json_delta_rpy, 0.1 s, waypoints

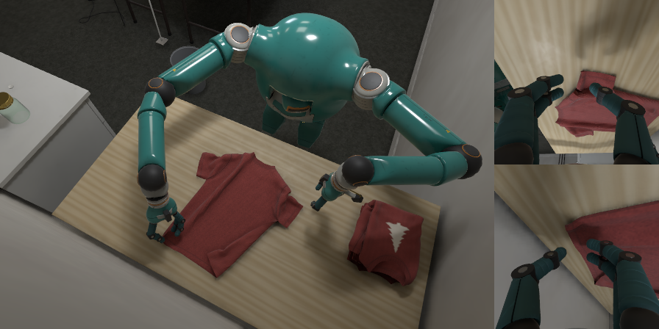R 744 -164 52, 38 20 -90, -87 41 -27, 30, tips 0 -24 146, 12 23 147, -12 23 147. L 447 215 110, 0 -18 -98, 99 -11 1, 39, tips 0 28 146, 12 -27 147, -12 -27 147. Base. Camera 823 135 950, -41 -18 -90, -43 90 1

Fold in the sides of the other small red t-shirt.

{"right": {"position": {"x": -12.8, "y": -15.6, "z": 31.7}, "rotation": {"roll": 0.0, "pitch": 0.1, "yaw": -0.2}, "grip": 0.29, "thumb": {"thumb_x": 0.0, "thumb_y": -3.3, "thumb_z": 0.0}, "index": {"index_x": 0.0, "index_y": 3.3, "index_z": 0.0}, "middle": {"middle_x": 0.0, "middle_y": 3.2, "middle_z": 0.0}}, "left": {"position": {"x": -0.2, "y": -0.9, "z": 0.6}, "grip": 0.30, "thumb": {"thumb_x": 0.0, "thumb_y": 0.1, "thumb_z": 0.0}, "index": {"index_x": 0.0, "index_y": 0.5, "index_z": -0.1}, "middle": {"middle_x": 0.0, "middle_y": 0.1, "middle_z": 0.0}}, "base": {"forward": -0.1, "left": 0.4, "turn_left": 0.0}}
